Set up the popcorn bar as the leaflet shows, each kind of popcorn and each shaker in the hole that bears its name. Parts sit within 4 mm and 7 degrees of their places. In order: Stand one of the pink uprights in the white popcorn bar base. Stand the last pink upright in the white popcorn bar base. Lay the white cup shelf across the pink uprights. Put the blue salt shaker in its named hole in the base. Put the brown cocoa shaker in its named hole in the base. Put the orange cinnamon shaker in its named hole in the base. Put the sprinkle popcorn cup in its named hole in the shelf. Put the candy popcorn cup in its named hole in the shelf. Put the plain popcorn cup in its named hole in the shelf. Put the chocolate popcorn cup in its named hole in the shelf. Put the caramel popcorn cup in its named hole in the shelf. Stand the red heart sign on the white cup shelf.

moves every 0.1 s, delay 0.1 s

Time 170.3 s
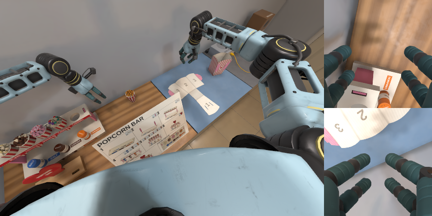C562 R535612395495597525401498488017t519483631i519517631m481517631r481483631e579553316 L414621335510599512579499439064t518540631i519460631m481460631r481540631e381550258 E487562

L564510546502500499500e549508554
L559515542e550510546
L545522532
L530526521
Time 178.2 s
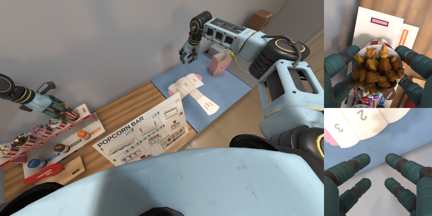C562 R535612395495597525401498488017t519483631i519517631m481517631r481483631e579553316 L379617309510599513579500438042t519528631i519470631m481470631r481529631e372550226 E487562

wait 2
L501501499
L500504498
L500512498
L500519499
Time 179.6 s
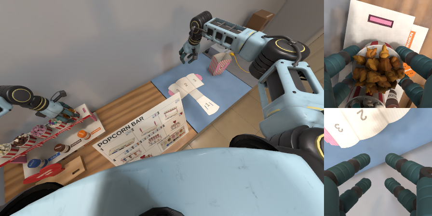C562 R535612395495597525401498488017t519483631i519517631m481517631r481483631e579553316 L379632309510599512579500438042t518529631i519471631m481470631r481529631e372553229 E487562

hold
hold
E502500
E518500
E547500
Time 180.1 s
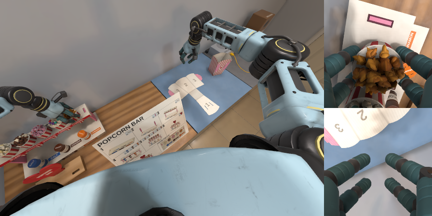C562 R536613395495597525401498488017t519483631i519517631m481517631r481483631e579553316 L379633310510599513578500438042t518529631i519471631m481470631r481529631e372553230 E487562

E581500
E607500
E617500
E608500
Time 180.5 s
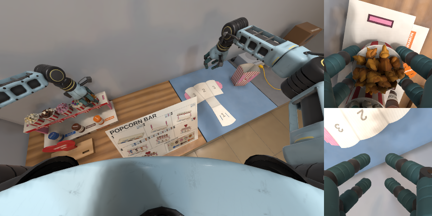C562 R579613379502597526401498516017t519483631i519517631m481517631r481483631e599553291 L404633340513599509559500419042t518529631i519471631m481470631r481529631e376553265 E503562

E581500
hold
hold
hold
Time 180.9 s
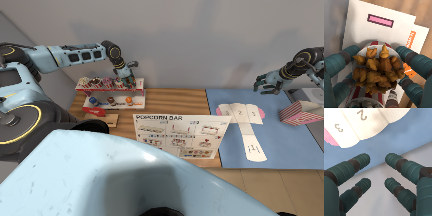C562 R628612337512597523415498552017t519483631i519517631m481517631r481483631e613553248 L452633368516599504523500403042t518529631i519471631m481470631r481529631e397553310 E526562

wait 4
L500499499t500495499i501508498m501508498r501492498
Lt500499500i500501500m500501500r500499500
L500498499t500502500i500498500m500498500r500502500
L500496499t500504500i500496500m500496500r500504500
L500488499t500508500i500493500m500493500r500508500
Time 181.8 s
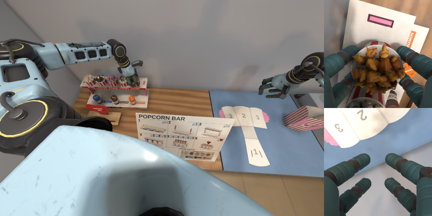C562 R630613334512597523416498554017t519483631i519517631m481517631r481483631e613553246 L455632369516599503521500402047t518531631i519468631m481467631r481531631e398553312 E527562

L500477498t500510500i500490500m500490500r500511500
L500463498t500507500i500493500m500494500r500507500
L497453495500501500500
L482457484501503500500i500499500
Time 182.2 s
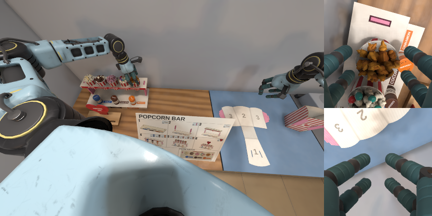C562 R630612334512597523416498554017t519483631i519517631m481517631r481483631e613553246 L455625369516599503521500402063t518540631i519460631m481460631r481540631e397552311 E527562

L464468471502506500500
L448485459502508500500e466503446
Re498502502 L440498453502509500500e465508436
L436507450502509500500e470510430
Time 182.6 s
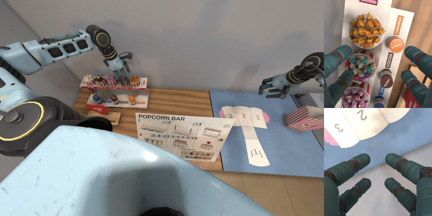C562 R630612334512597523416498554017t519483631i519517631m481517631r481483631e613553246 L441615358516599505514503401064t518540631i519460631m481460631r481540631e386551294 E527562

L436511449502509500500e476509426
L436513448501509500500e483507425
L437513448501509501500e490506426
L439512450501509501500e496504429
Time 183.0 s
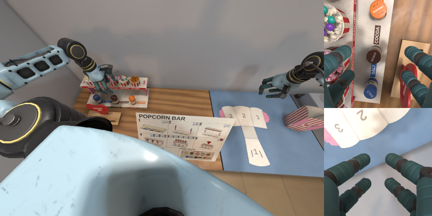C562 R630612335512597523416498554017t519483631i519517631m481517631r481483631e613553246 L421619343517598506504505400064t518540631i519460631m481460631r481540631e380554270 E527562

L442511453501509500500e502503438
L450510459501507500500
L460508467501506500500
L474506478
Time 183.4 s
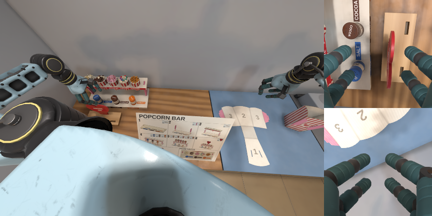C562 R630613335512597523416498554017t519483631i519517631m481517631r481483631e613554247 L405623330518598506496507400064t518540631i519460631m481460631r481540631e381555252 E527562

hold
hold
hold
hold
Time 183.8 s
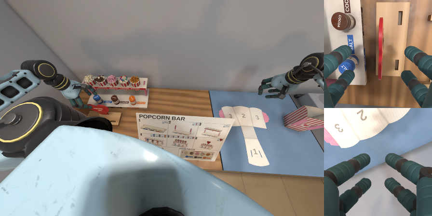C562 R630613335512597523416498554017t519483631i519517631m481517631r481483631e613554246 L401623327518598506494507400064t518540631i519460631m481460631r481540631e381555249 E527562

L500499498
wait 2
L500505499t500488500i500512500m500512500r500488500
L500512499
L500520499t500488500i500512500m500512500r500488500
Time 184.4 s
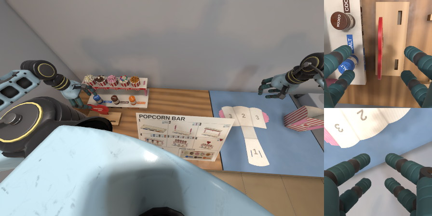C562 R630613335512597523416498554017t519483631i519517631m481517631r481483631e613554246 L401624327518598506494507400053t518534631i519465631m481465631r481535632e381555249 E527562

L499525499t500488500i500512500m500512500r500488500
L499530498t500494500i500506500m500506500r500494500e499506507
L500533498t500496499i500507498m500507498r500492498e499508508
L500532498t500496500i500505500m500505500r500495500
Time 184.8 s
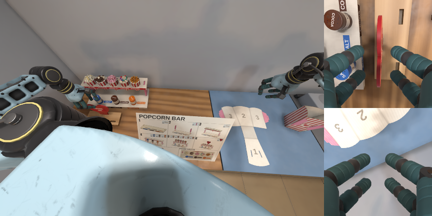C562 R630613335512597523416498554017t519483631i519517631m481517631r481483631e613554246 L401631327518598506494507400030t518522631i519476631m481476631r481524632e381556251 E527562

L500529499m500505500r500495500
L500522499t500501500i500499500m500500501r500500501
L500516499t500496499i500506498m500506498r500494498
Lt501500500i500501500m500501500r500499500
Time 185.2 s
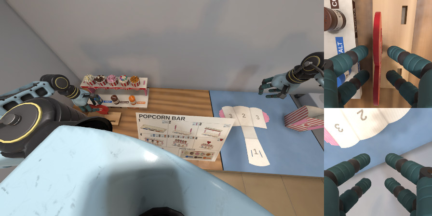C562 R630612335512597523416498554017t519483631i519517631m481517631r481483631e613554246 L401640327518598506494507400023t518519631i519480631m481481631r481519631e381557254 E527562

Lt500497499i500505499m500505498r500495498
Lt500495498i500508498m500509497r500491497
Lt500492498i500511496m500512496r500488496
Lt500502502i500497502m500496502r500504502
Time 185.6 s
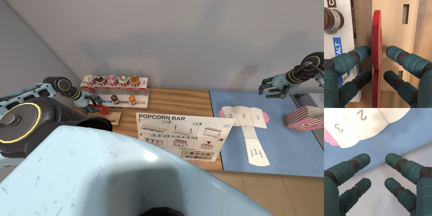C562 R630612335512597523416498554017t519483631i519517631m481517631r481483631e613554246 L401643327518598506494507400015t518516630i519485630m481486629r481514629e381557254 E527562

Lt500505502i500493503r500508503
Lt500501502i500496503m500493503r500507503
Lt500496500i500503501m500498501r500502501
Lt500495500
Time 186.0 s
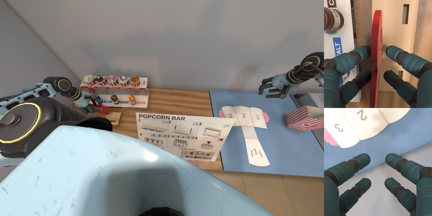C562 R630612335512597523416498554017t519483631i519517631m481517631r481483631e613554246 L401643327518598506494507400017t519517631i519484631m481483631r481516631e381557254 E527562

Lt500495500i500505500
Lt500495500i500505500
Lt500495500i500505500
Li500503500
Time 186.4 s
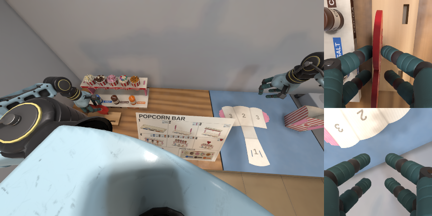C562 R630612335512597523416498554017t519483631i519517631m481517631r481483631e613554246 L401643327518598506494507400005t519510631i519489631m481483631r481516631e381557254 E527562

Lt500496497i500508496m500508497r500492497
Lt500490495i500517491m500517493r500483493
Lt500485492i500525486m500524489r500476489
Li500523487m500517491r500483491
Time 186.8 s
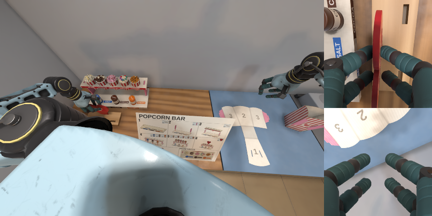C562 R630612335512597523416498554017t519483631i519517631m481517631r481483631e613554246 L401643327518598506494507400001t519509631i519491631m481490629r481510629e381557254 E527562

L500492499m500515492r500485492
L500482499
L501467500e501496491
L502454501e501494489
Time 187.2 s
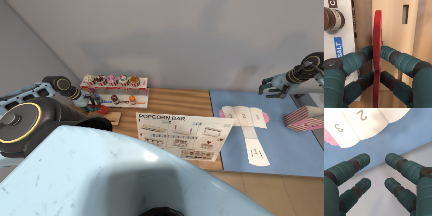C562 R630612335512597523416498554017t519483631i519517631m481517631r481483631e613554246 L401641327518598506494507400000t519508630i519492631m481491628r481508628e381557254 E527562

L505442508499499500500e500495497
L508434517e498494509
L513432531499498500500e496495528
L517435543499498500500e495495543
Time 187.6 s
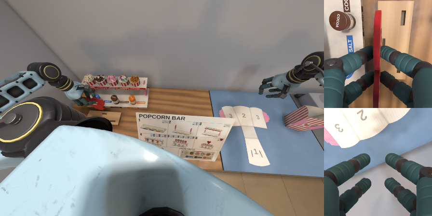C562 R630612335512597523416498554017t519483631i519517631m481517631r481483631e613554247 L402622331518598506495507400000t519508630i519492631m481491628r481508628e380555254 E527562

L521441553499498500500e497495558
L523446559499498500500e501495566
L525449562499498500500
L525451563500498500500
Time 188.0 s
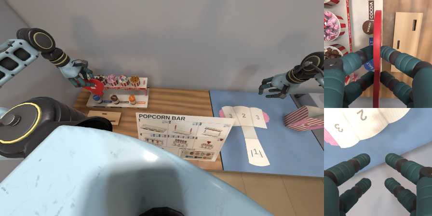C562 R630612335513597523416498554017t519483631i519517631m481517631r481483631e613554246 L407605345517598505497505400000t519508630i519492631m481491628r481508628e380554268 E527562

L525453565500498500500
L525457566500498500500
L522476561500498500500
L518502553
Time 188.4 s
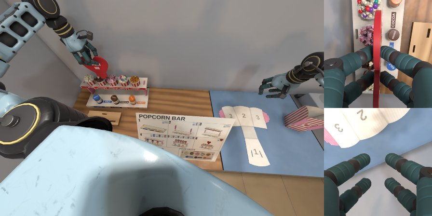C562 R630612334513597523416498554017t519483631i519517631m481517631r481483631e613553246 L414590366517598504499504400000t519508630i519492631m481491628r481508628e385550291 E527562

L512528537
L506547520
L502551507
L499546501
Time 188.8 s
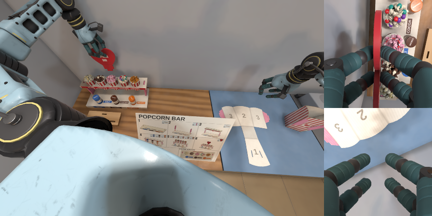C562 R630612334513597523416498554017t519483631i519517631m481517631r481483631e613553245 L419597380518598503500503400000t519508630i519492631m481491628r481508628e392549303 E527562

L499532499501499500500
L499518498
hold
hold
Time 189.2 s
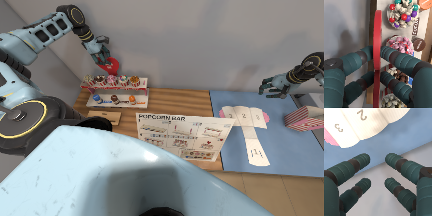C562 R630612334513597523416498554017t519483631i519517631m481517631r481483631e613553246 L419607381517598504501504400000t519508630i519492631m481491628r481508628e392550304 E527562

hold
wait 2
L501499499
L501501499500501500500
L501502499500503501500
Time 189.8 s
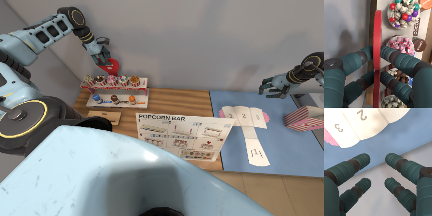C562 R630612334512597523416498554017t519483631i519517631m481517631r481483631e613553246 L419608381518598504501504400000t519508630i519492631m481491628r481508628e391550303 E527562

L501504499
L500505499
L500506498500501500500
L500506498
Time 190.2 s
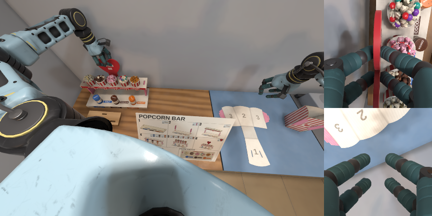C562 R630612334512597523416498554017t519483631i519517631m481517631r481483631e613553246 L419610381517599503498504400000t519508630i519492631m481491628r481508628e392551304 E527562

L500506498
L500506499
L500507498
L500509499
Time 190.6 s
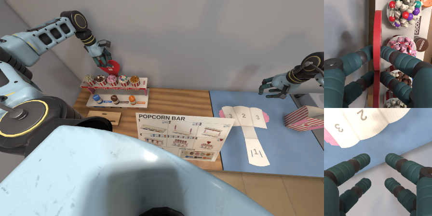C562 R630612334512597523416498554017t519483631i519517631m481517631r481483631e613554246 L419611381517598504498504400000t519508630i519492631m481491628r481508628e392551304 E527562

L500500500
L500499500
hold
hold
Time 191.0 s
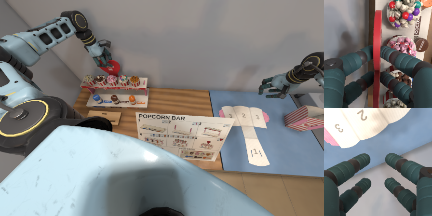C562 R630612335512597523416498554017t519483631i519517631m481517631r481483631e613554246 L419611381517598503498504400000t519508630i519492631m481491628r481508628e392551305 E527562

hold
hold
L500498498
L500496499
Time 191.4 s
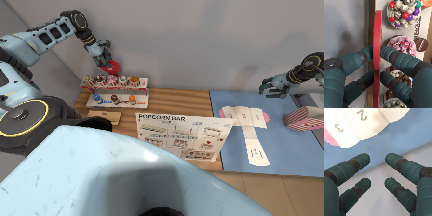C562 R630612334512597523416498554017t519483631i519517631m481517631r481483631e613553246 L419611381517598503498504400000t519508630i519492631m481491628r481508628e392551304 E527562

L500494499
L500493499
L500494498
hold
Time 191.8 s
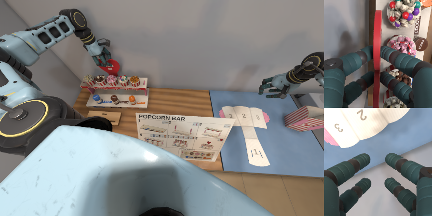C562 R630612334512597523416498554017t519483631i519517631m481517631r481483631e613553245 L419610381517598503498504400000t519508630i519492631m481491628r481508628e392551304 E527562

hold
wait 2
L502499498
L503499498
L503501498
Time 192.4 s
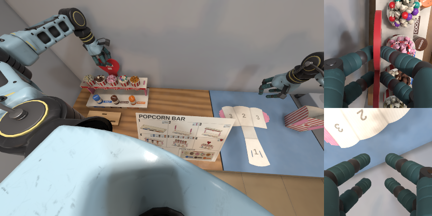C562 R630612334512597523416498554017t519483631i519517631m481517631r481483631e613553246 L419609381517598503498504400000t519508630i519492631m481491628r481508628e392550304 E527562

L502503498i500523486m500515493r500486493
L501504498
L501505498
L500506498
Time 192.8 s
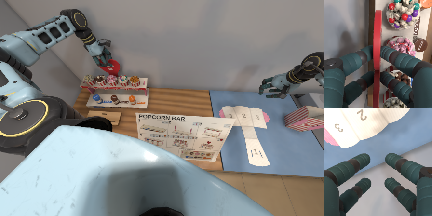C562 R630612334512597523416498554017t519483631i519517631m481517631r481483631e613553246 L419610380517598503498504400000t519508630i519492631m481491628r481508628e392551304 E527562

L500506498
L500507498
L500509499
L500500500500500500500
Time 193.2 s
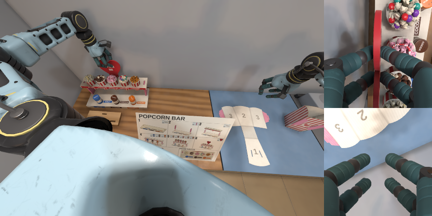C562 R630612335512597523416498554017t519483631i519517631m481517631r481483631e613554246 L419611381517598504498504400000t519508630i519492630m481491628r481508628e392551305 E527562

hold
hold
hold
hold
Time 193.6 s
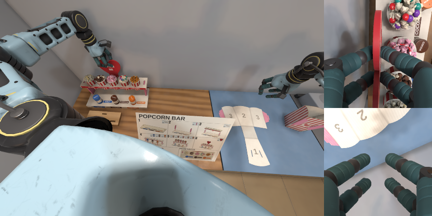C562 R630612335512597523416498554017t519483631i519517631m481517631r481483631e613554246 L420611381517598504498504400000t519508630i519492630m481491628r481508628e392551304 E527562

L500500497
L500499498
L500498499
L500496501
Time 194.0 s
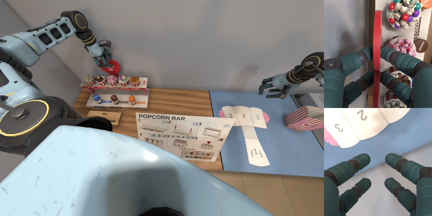C562 R630612334512597523416498554017t519483631i519517631m481517631r481483631e613553246 L420611381517598504498504400000t519508630i519492630m481491628r481508628e392551304 E527562

hold
hold
L501500498
L501502498
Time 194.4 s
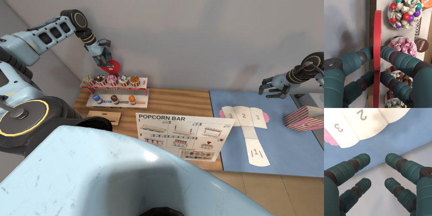C562 R630612334512597523416498554017t519483631i519517631m481517631r481483631e613553245 L419610381517598503498504400000t519508630i519492630m481491628r481508628e392551304 E527562

L500505498
L500506499
L500507499
L500507499
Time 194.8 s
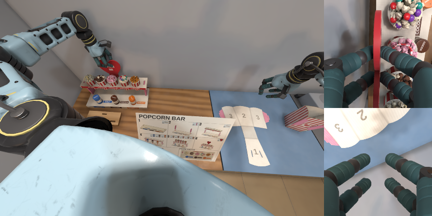C562 R630612334512597523416498554017t519483631i519517631m481517631r481483631e613553246 L419612381517598503498504400000t519508630i519492630m481491628r481508628e392551304 E527562

L501506499
L501506498
hold
L500502498
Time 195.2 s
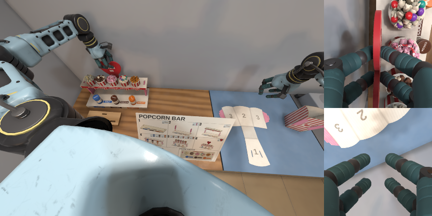C562 R630612334512597523416498554017t519483631i519517631m481517631r481483631e613553246 L420614381517598504498504400000t519508630i519492630m481491628r481508628e392551304 E527562

hold
hold
hold
Lt500493497i500512494m500508496r500493497
Lt500499500i500500499m500501500r500501500
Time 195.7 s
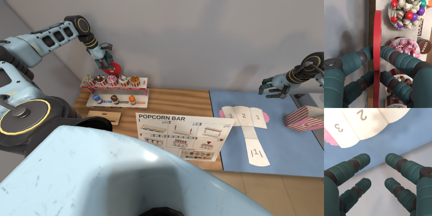C562 R630612334512597523416498554017t519483631i519517631m481517631r481483631e613553246 L419615381517598504498504400000t519508630i519492630m481491628r481508628e392551304 E527562

L501498499t500502500i500498500m500498500r500502500
L501496499t500504500i500497500m500496500r500504500
L501490499t500508500i500493500m500493501r500507501
L500482498t500508500i500493500m500492501r500508501
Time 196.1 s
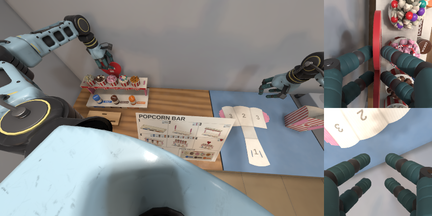C562 R630612334512597523416498554017t519483631i519517631m481517631r481483631e613553246 L420614381517598504498504400007t519511630i519488631m481488629r481512629e392551305 E527562

L500471498m500496502r500504502
L501462496
L503456488m500499501r500501501
L506454477
